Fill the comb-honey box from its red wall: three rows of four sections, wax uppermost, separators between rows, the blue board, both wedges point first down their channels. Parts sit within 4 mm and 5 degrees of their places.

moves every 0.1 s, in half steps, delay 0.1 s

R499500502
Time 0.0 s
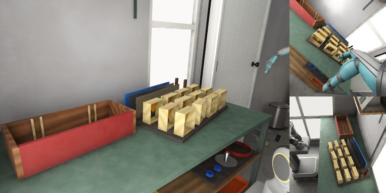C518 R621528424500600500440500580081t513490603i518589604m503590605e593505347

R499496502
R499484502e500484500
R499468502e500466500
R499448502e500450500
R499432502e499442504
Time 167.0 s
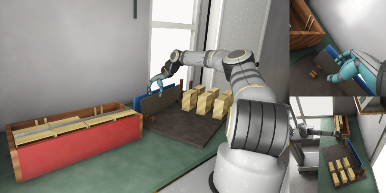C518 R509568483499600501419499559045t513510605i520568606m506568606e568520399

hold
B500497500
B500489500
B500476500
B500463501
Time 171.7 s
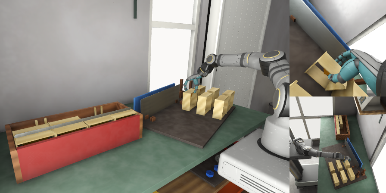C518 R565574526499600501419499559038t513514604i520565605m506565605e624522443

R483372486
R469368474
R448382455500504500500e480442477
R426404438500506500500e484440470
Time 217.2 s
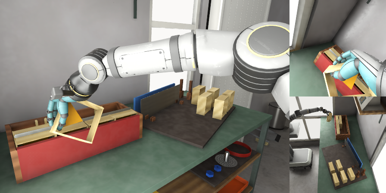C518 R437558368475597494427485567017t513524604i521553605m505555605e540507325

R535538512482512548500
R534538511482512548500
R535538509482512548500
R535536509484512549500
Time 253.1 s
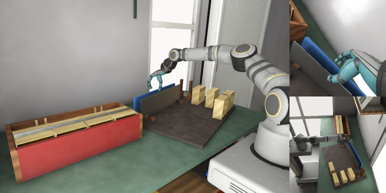C518 R510566504497600502420497559045t513511604i520567605m505568606e589516434

R500498500
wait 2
B501496500
B503484500
B506468500
B508456500
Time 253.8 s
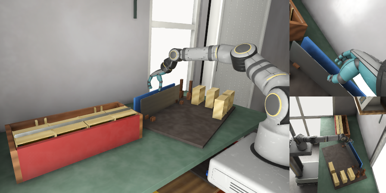C518 R511566505497600502420497559045t513511604i520567605m505568606e590516435

B508456499
B506466499
B503483500
hold
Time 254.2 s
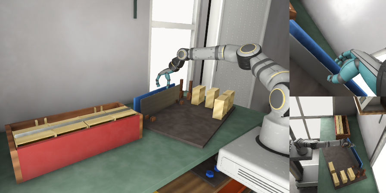C518 R523567519497600502420497560045t513511604i520567605m505568606e602516448

hold
hold
hold
hold
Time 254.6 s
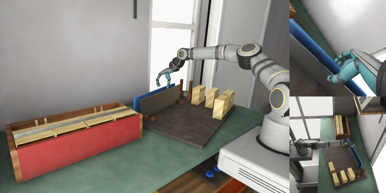C518 R523566519497600502420497559045t513511604i520567605m505568606e602516449

hold
R500512500t500503500i500498500m500497500
R502522501t500508500i500492500m500492500
R502530501t500502500i500497500m500497500
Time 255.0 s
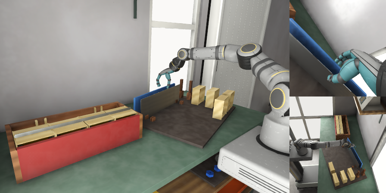C518 R523567519497600502420497559042t513512604i520566606m505567606e602516449

R502528501t500506499i500497499m500497499
R501526498t500501500i500497500m500497500
R501524498t500504500i500495500m500495500
R501522498m500495500
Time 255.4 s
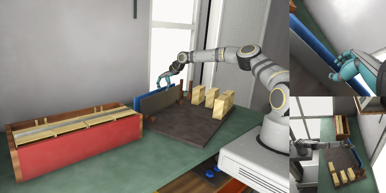C518 R523571519497600502420497559032t513517604i520561605m505561605e602517449

R500520500t499504500i500497500
R502514501t499504500i500498500m500498500
Rt500504499i500497499m500497499
Rt500501500i500499500m500499500
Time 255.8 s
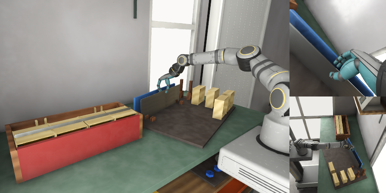C518 R523574519497600502420497559022t513522604i520556605m505556605e603518450

R500500500t500502500i500498500m500499500
R500500500t501507499i499496500m500497499
Rt500500501i500501500m500501500
Rt500500501i500498500m500498500
Rt499502501i500496500m500497501
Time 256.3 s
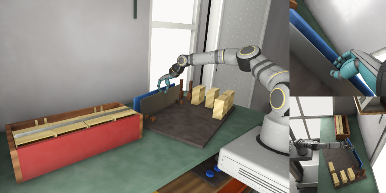C518 R523575519497600502420497559016t513526604i520554605m505554604e603518450

Rt500505500i500496500
Rt500506500i500495500m500495500
Rt500506500i500496500m500495500
Rt500505500i500495500m500495500
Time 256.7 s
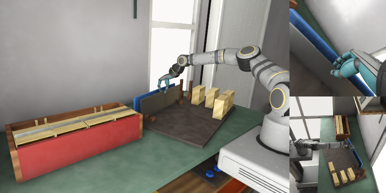C518 R523575519497600502420497559010t513528605i520550605m505551605e603518450

Rt500505500i500495500m500495500
Rt500505500i500495500m500495500
Rt500502500i500498500m500499500
Rt500507497i499498498m500498498
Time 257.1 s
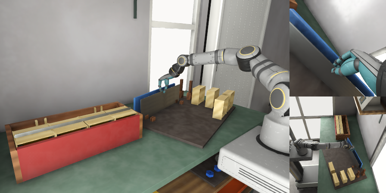C518 R523575519497600502420497559000t513533605i520545606m505545606e603518450

Rt501513494i498495497m499496496
Rt502515493i498494497m499494496
R500496500t502513494
R500478500i499493497
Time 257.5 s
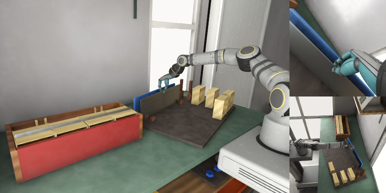C518 R523575519497600502420497559000t513535604i519545605m505545604e603518450

R500458500t501512495
R500430500
R501412498
R498400496
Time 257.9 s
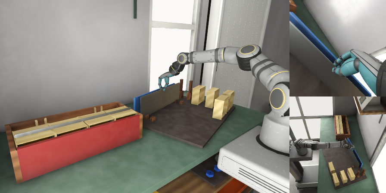C518 R523570519497600502420497559000t513535604i520545605m505545604e602517449

R496392492
R487392484500502500500
R476394474500506500500
R464406461500508500500
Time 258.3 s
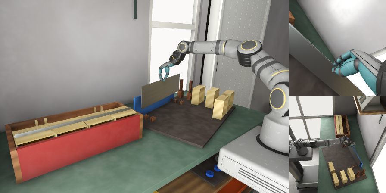C518 R523556518497600502420497560000t513535604i520545605m505545604e600512447

R453420449502510501500e476464474
R442438436502512501500
R436456427502514501500
R432472422500514500500
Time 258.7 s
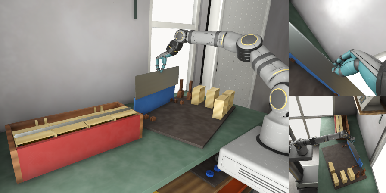C518 R516543512497600502423496563000t513535604i520545605m505545604e597507443

R428486420500514500500
R427492419500514500500
R426496421502516501500
R426496421502516501500
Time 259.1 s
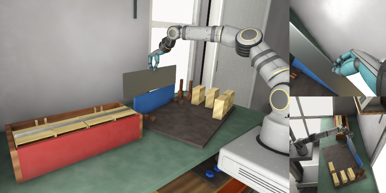C518 R506540500497600503428496569000t513535604i520545605m505545604e592502438

R427498419501516503500
R427496419501516503500
R430496421501514503500e451500472
R438496431502512501500e454506476
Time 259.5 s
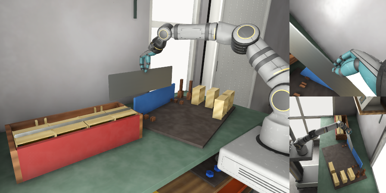C518 R495540488497600504434495575000t513535604i520545605m505545604e585499432

R449498444500510500500e460508480
R467498463
R483498479500504500500
hold
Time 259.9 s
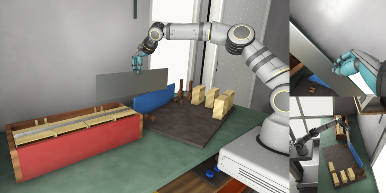C518 R486540478497600504438495578000t513535604i520545605m505545604e579500429

hold
hold
R502496501
hold
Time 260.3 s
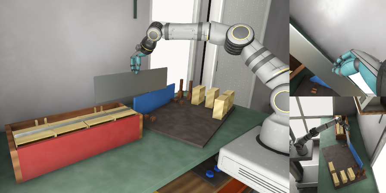C518 R485540477497600504439495579000t513535604i520545605m505545604e578500428

hold
B500501500
B500506500
B499517500
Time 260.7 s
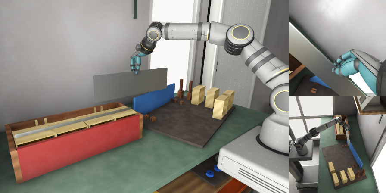C518 R485540477497600504439495579000t513535604i520545605m505545604e578500428

B498530500
B498542500
B498551500
B497559499
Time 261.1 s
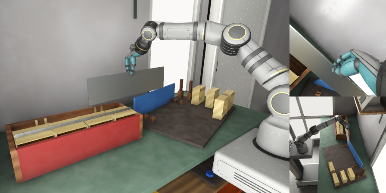C518 R477540471497600504439495579000t513535604i520545605m505545604e570500421

B496565499
B496569500
B496570500
B497569500
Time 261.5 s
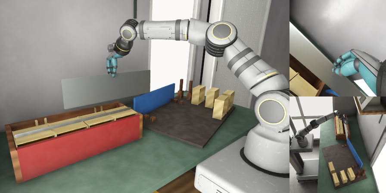C518 R458540454497600504439495579000t513535604i520545605m505545604e551500404

B497564499
B497558500
B497549500
B498539500
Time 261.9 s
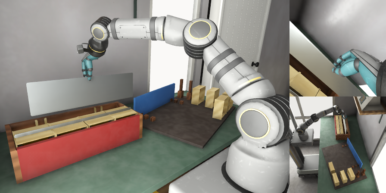C518 R436540435497600504439495579000t513535604i520545605m505545604e527500384

B499527500
B500514500
hold
hold
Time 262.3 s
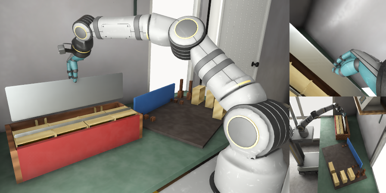C518 R428540428497600504439495579000t513535604i520545605m505545604e522500379

hold
hold
Ri498492497m500494498
hold
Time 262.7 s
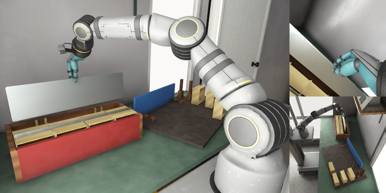C518 R429540429497600504439495579000t513535604i520545605m505545604e521500379

hold
hold
R503498499502500501500
R502500497502500504500
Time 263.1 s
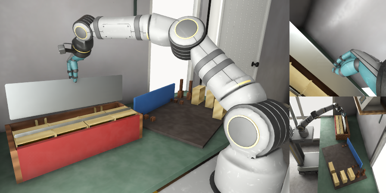C518 R429540429497600504439495579000t512535604i520544605m505545605e521500379

R503502495506502506500
R503504492507502507500
R503506492507502507500
R503504492506502506500
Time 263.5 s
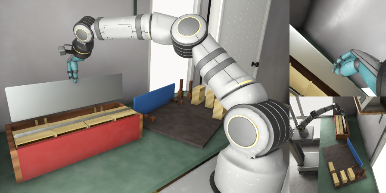C518 R429540428495600506439492579000t512535604i520544605m505545605e523498379

R503506495
R502508497
R503510499
R502510501
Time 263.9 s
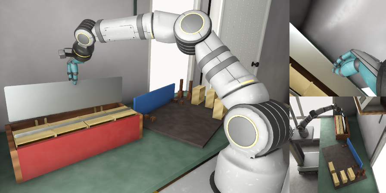C518 R429542427492599509440488579000t512535604i520544605m505545605e524497378

R502508501
R502504501
hold
hold
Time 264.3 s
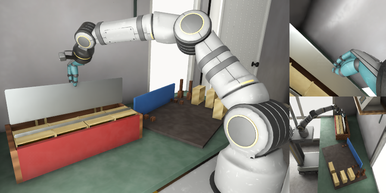C518 R429543427492599509440488579000t512535604i520544605m505545605e524497378

hold
hold
hold
R503496502
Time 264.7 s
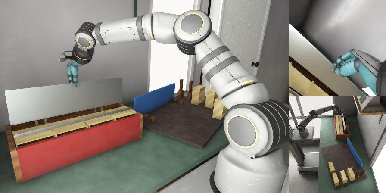C518 R429544427492599509440488579000t512535604i520544605m505545605e524497378

hold
hold
hold
hold
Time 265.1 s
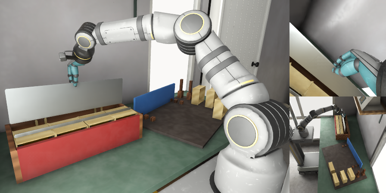C518 R429543427492599509440488579000t512535604i520544605m505545605e525497378

R503498499500502500500
R503498499501504498500
R503496499499506497500
R502496501
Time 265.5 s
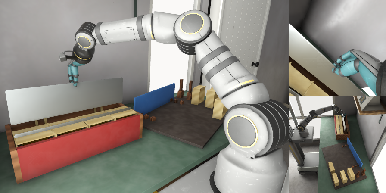C518 R429543427492599509441488580000t512535604i520544605m505545605e524497378

R502496501499504497500
hold
hold
hold
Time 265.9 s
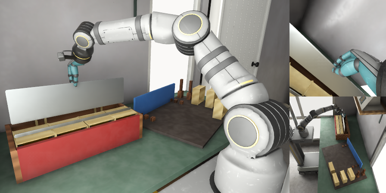C518 R429543427494599509443489581000t512535604i520544605m505545605e523497377

hold
R500502500503500495500
R498506499507498493500
R498516499507498493500t502512496i498493497m500494496
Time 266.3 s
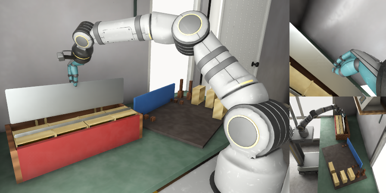C518 R429543427495599509443489581000t512535604i520544605m505545605e523497377

R499524497
R501530498502500497500
R501532498
R502526501
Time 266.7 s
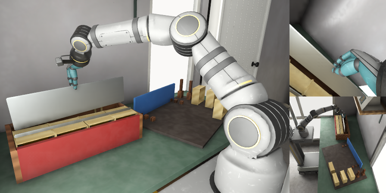C518 R429547427498599513442489580000t513534604i519544605m506545604e522498377

R500520500
R497512498
R494506494
R494506494
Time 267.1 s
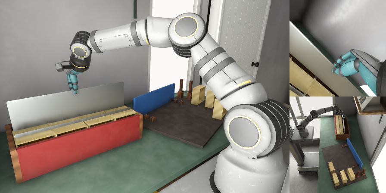C518 R428551427498599513442489581000t513534604i519544605m506545604e521499377

R498508496
R500518500
R502526501
R505536503498500503500
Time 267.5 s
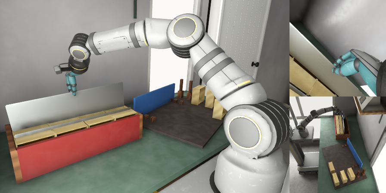C518 R428552426498599513442489581000t513534604i519544605m506545604e520499377

R507542504497500505500
R510546507496500507500
R510542507496500507500
R508530506
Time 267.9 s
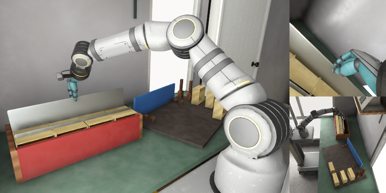C518 R428558427497599511442489581000t513534604i519544605m506545604e521500378

hold
hold
hold
hold
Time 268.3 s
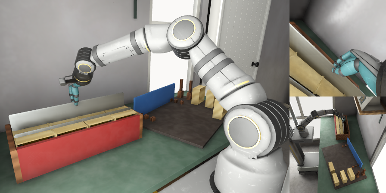C518 R429562427495599510442489581000t513534604i519544605m506544604e521500379

hold
R503510499
R503524499500498500500e500508510
R504536501t501513495i499494498m499495498
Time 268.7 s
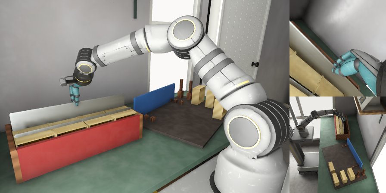C518 R429563427495599510442489581000t513534604i519544605m506544604e521500379

R506542502
R505544503500498500500
R505542503
R505532503
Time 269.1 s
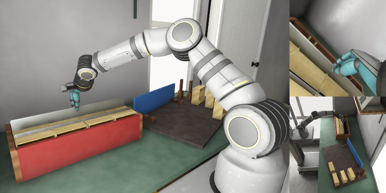C518 R429568427495599510441489580000t513535604i519545605m506545605e521501380

hold
hold
hold
hold
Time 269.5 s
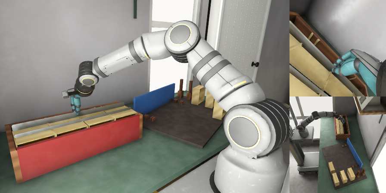C518 R429573427495599510441489580000t513535604i519545605m505545605e520503381

hold
R503488499499498502500
R503480499
R503478499500496500500
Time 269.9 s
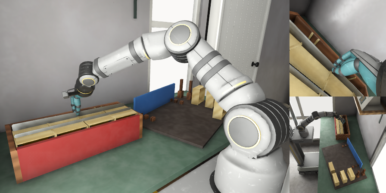C518 R429573427495599510441489580000t513535604i519545605m505545605e520502381

R502482501t500513495i499492497m499494497
R502498501
R502512501
hold
